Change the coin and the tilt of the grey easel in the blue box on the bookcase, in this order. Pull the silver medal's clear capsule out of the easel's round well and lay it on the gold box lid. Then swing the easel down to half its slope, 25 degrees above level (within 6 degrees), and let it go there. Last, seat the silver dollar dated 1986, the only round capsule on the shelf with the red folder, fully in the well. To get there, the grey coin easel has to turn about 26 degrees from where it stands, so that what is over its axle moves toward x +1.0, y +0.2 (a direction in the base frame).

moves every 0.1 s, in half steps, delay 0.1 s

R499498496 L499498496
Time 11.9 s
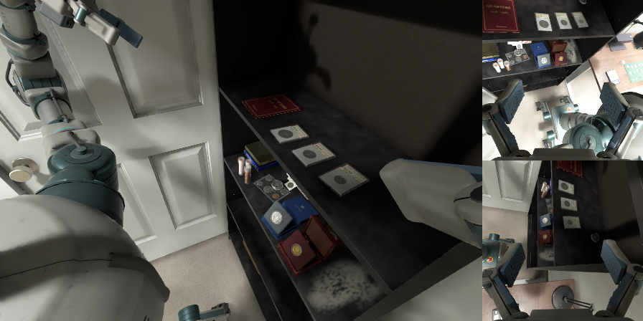C542 R532513272500563578584458534096e542542183 L453526360579560487508470405096e373560388

B495498500
L498496498 B483494500
B468488500
B458483500
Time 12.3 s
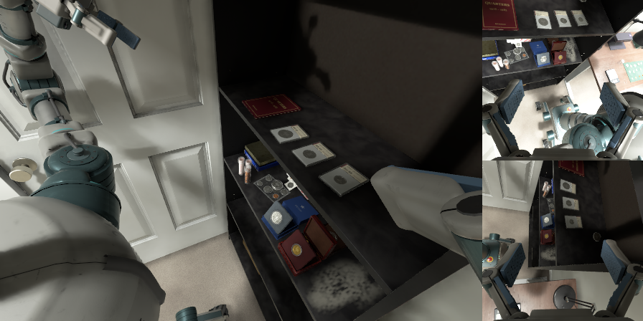C542 R530514271500564577584458535096e540543181 L450527359578561487508469405096e371560386

B454482500
B457484500
B467488499
R506500511 B483494500
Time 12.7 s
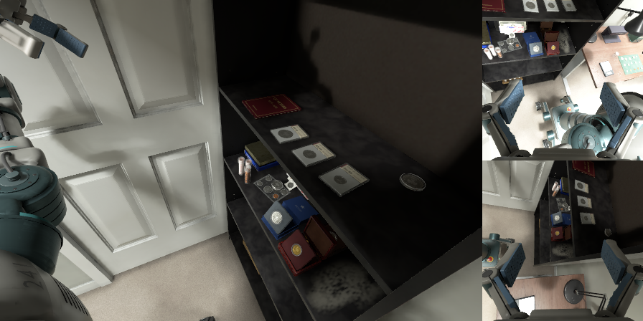C542 R512513253500563578584457534096e525543167 L433526342579560488508470405096e355560372

L506502513
hold
hold
hold
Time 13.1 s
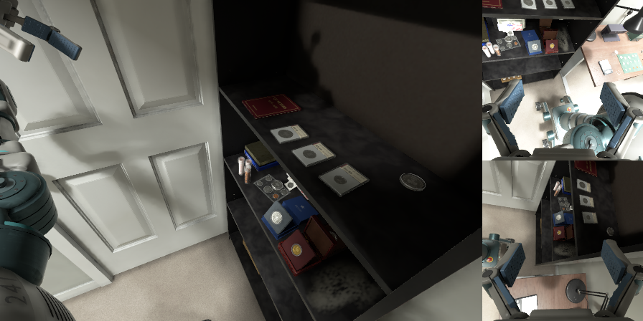C542 R512514254500563578584458534096e522542165 L433526342579561487508470405096e353561370

hold
hold
hold
hold
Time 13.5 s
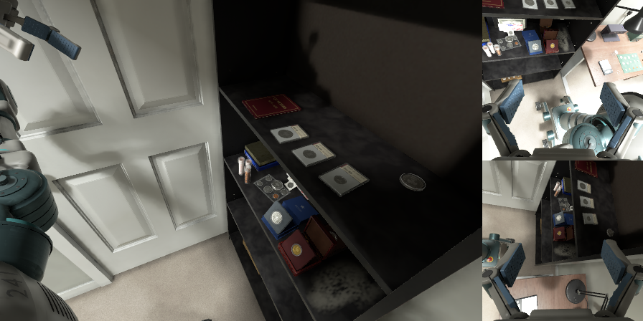C542 R511513254500563578584458534096e522542165 L432526342579560487508470405096e353560370

hold
L520506503500500498482
L545518509502502498500
L571526512503504496500
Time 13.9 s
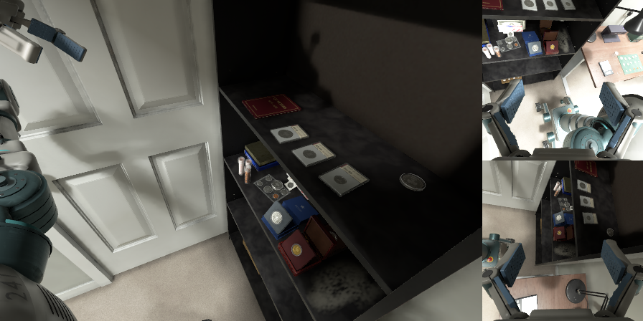C542 R511513254500563578584458534096e522542165 L435528342579560487508470405090e353561371

L589532513505506495500
L596532508505510491500
L596530504506514487500
L597528498507516483500
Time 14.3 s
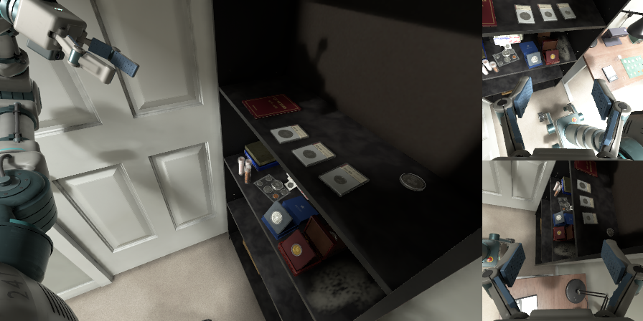C542 R511514254500563578584458534096e522542165 L455535345581557484501473404078e362562378

L598526492507518481500
L601524488509520479500
L599524484509522477500
L598524478510522473500
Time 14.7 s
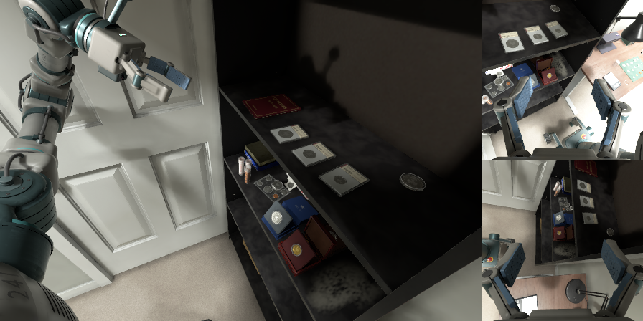C542 R511513254500563578584458534096e522542165 L477542345585547476484480403078e376567385

L595526473511524469500
L589528469511524467500
L584528468511522467500
L576530465513520468500
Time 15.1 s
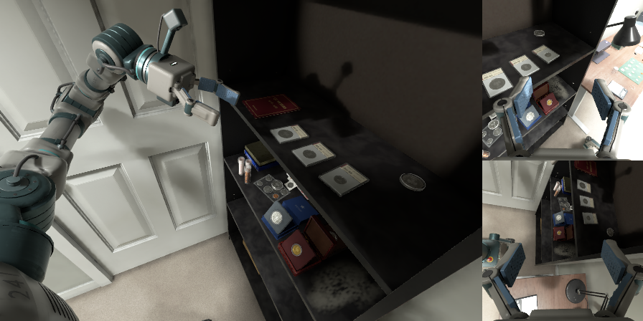C542 R511513254500563578584458534096e522542165 L498549339588531463464493407078e390575390

L568534463513518466500
L560538460513518466500
L551540457513516466500
L543544456513514464500
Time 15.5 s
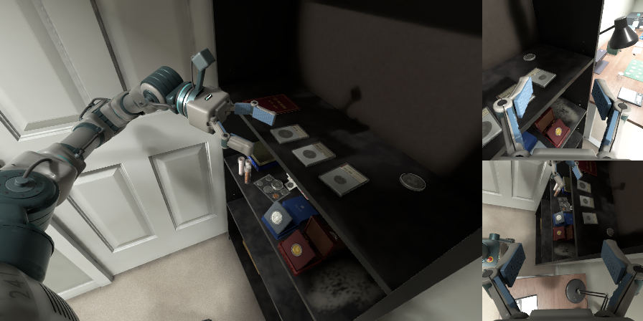C542 R511513254500563578584458534096e522542165 L513558331587514453451513414078e403586391

L535548453513512464500
L525550451513510464500
L517552450513508464500
L507556451511506463500
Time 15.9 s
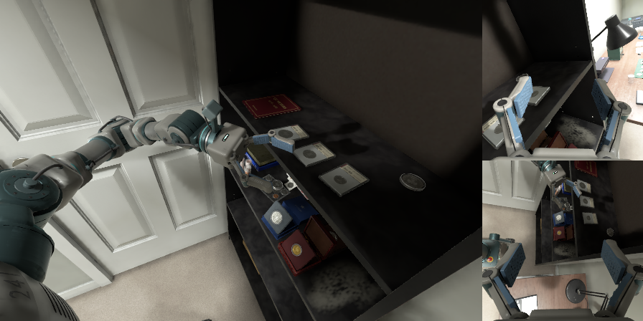C542 R512513254500563578584458534096e521542165 L521569321584496445450536421078e410600388

L497562451508504461500
L490572456502500460500
L486578470495494463500
L487586494488488470500
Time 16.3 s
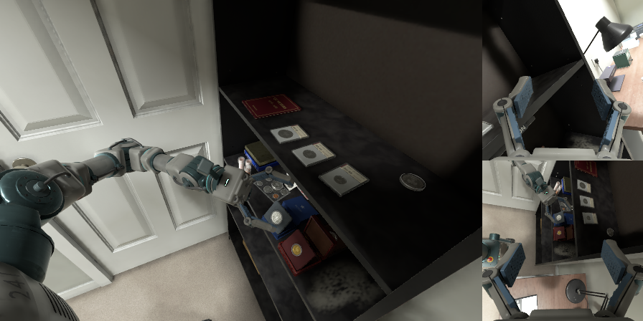C542 R511513254500563578584458534096e521542165 L521585311579475444462552424078e411615382

L491592519481484477500
L498594538476482482500
L503590551475480488500
L504586557477478493500
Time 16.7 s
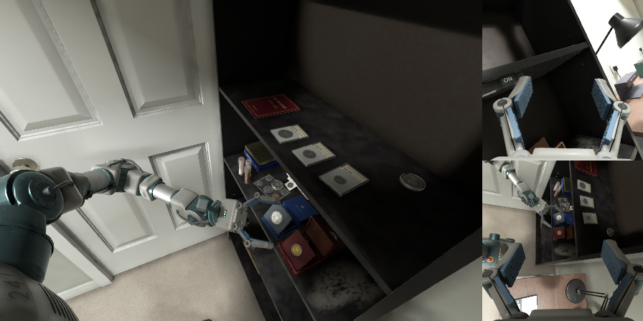C542 R511513254500563578584458534096e521542165 L519606316579455458480546413078e404628374

L503584561477478495500e484546457
L501584563477476495500e487546454
L501584565479472495500
L499584564480470497500
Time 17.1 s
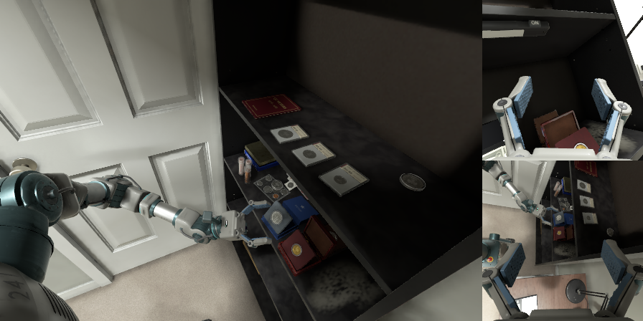C542 R511513254500563578584458534096e521542165 L520625329582446480498531405078e400637365

L497584564478468497500
L497580560478466497500
L500572555480464497500
L503562547480464499500
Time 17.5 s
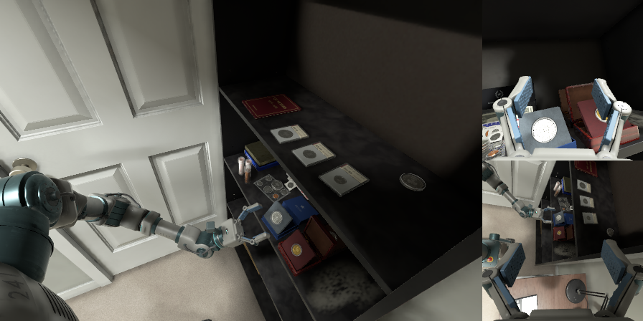C542 R511513254500563578584458534096e521542165 L519644341582443507521517404078e399647354

L507554537480464501500
L512536526482468501500
L515524518484474502500
L514512512486480502500
